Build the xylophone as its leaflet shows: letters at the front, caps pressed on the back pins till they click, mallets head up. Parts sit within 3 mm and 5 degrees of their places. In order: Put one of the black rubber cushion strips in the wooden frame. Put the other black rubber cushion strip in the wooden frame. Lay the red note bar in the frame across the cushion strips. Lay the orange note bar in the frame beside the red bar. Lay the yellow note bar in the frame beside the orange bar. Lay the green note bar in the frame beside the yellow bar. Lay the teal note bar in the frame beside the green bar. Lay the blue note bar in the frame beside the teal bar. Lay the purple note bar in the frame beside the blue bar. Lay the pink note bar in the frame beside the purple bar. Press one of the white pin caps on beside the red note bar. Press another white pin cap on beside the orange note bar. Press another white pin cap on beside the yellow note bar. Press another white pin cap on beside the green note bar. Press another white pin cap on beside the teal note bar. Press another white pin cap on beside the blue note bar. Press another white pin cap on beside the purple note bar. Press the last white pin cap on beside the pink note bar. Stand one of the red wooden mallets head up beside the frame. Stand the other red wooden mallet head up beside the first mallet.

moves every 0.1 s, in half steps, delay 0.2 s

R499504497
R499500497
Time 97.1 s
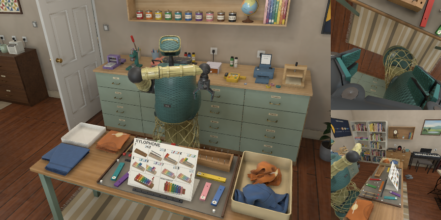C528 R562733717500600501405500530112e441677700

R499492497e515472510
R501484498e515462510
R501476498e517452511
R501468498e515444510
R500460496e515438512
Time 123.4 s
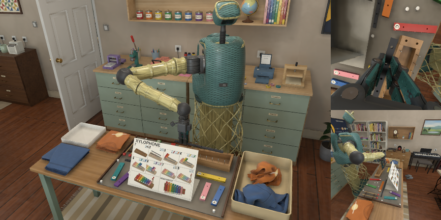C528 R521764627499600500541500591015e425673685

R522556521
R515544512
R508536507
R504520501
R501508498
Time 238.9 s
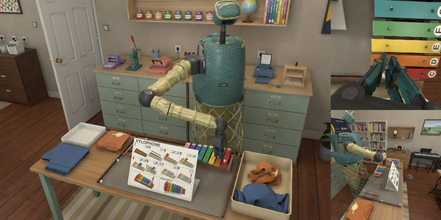C528 R575784613500600502560499580009e465693639

R501514498
R501514498
R501514496
R500514496
R501516498
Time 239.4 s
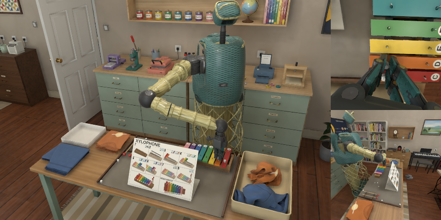C528 R575787614499600501560500580009e465694639

R501516498
R501512498
R499510497
R499508497
R501504498
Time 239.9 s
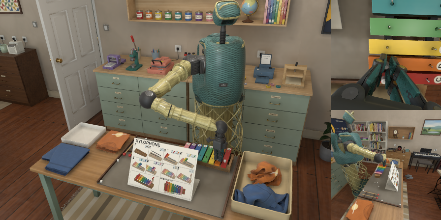C528 R575789614499600500560500580009e466695639

R501500498
hold
hold
hold
hold
R499508497
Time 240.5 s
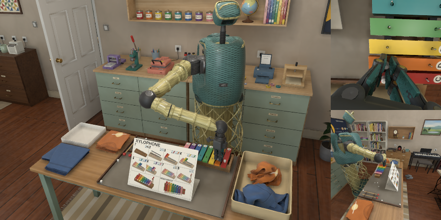C528 R575788614499600500560500580009e465695639

R501514498
R501516498
R501518498
R499518497
hold
R499512497
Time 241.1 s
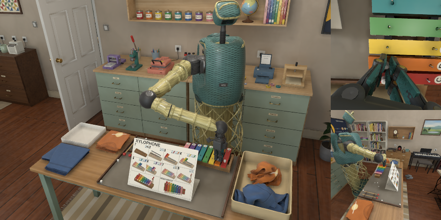C528 R575789614500600500560500580009e466695639

R499508497
R499502497
R499498497e488496508
Re488496508
hold
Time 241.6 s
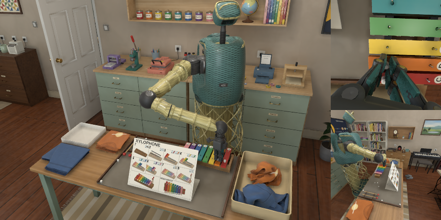C528 R575789614500600501560500580009e466695639

hold
R501500498
R501502498
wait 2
R501502498500500500510
hold
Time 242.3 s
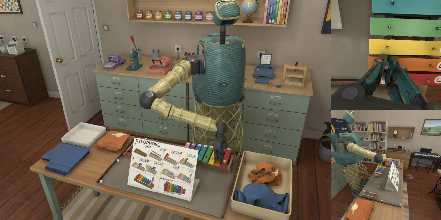C528 R575789613499600501560500580009e465696639

hold
hold
R501496498
R501478498
R493460502
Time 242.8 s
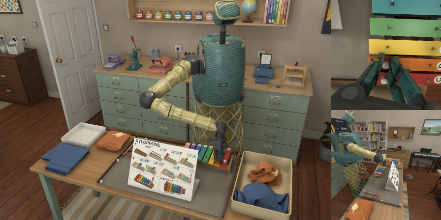C528 R575789614499600500560500580019e465696639

R481450506502498501500
R456448515503496499522
R425454529502496501500e418460565
R402464538500494500500e402468589
R393478541500492500500
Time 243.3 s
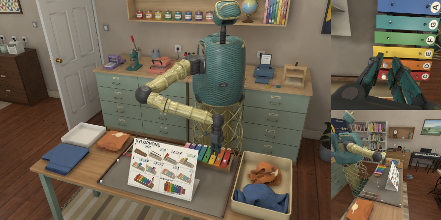C528 R568776616500600501559500581031e459688643

R390486542502492501500
R389494544502492501500e406480623
R389500544502492501500
R387504543502490501500
R388510541502490501500
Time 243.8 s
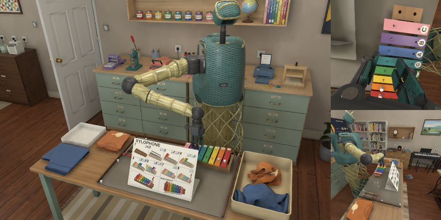C528 R538770629500600500553500585041e435682669

R391516540501492503500
R391526538501492503500e446500647
R394538537502490501500e455506646
R393550539502490501500
R400558539502492501500
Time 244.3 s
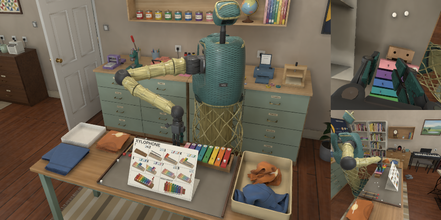C528 R508774641500600501545499589041e418681702

R409562538501494503500
R418566535501494503500
R436562529500494500500
R456554520
R475544510
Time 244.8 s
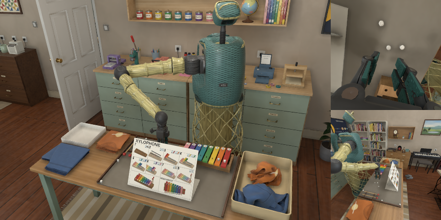C528 R483790652500600502538498592041e413682728

R488538504501498503500
R496528500
R501514498
hold
hold
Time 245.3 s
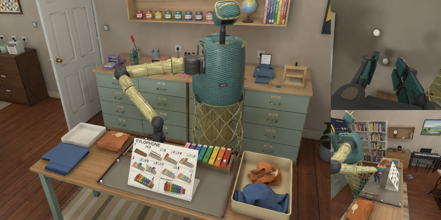C528 R477800654500600502536498593041e413683730

hold
R501518498498500499492
R501534496
R501536496
R501532498
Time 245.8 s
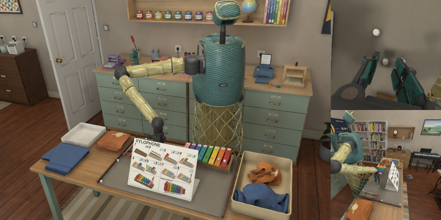C528 R478802654500600501537499593034e413683729

R500520500
hold
hold
R501502498500500500467
hold
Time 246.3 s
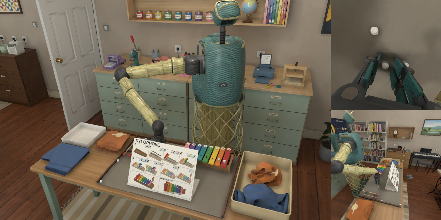C528 R478807655500600501537499593033e413684726

hold
hold
R501500498
R501488498
R501470496
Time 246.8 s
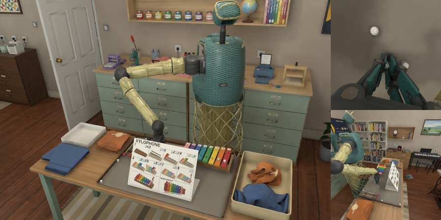C528 R478807655500600501537499593009e413684726

R508446495
R521430491
R544426480
R567428470
R580436464
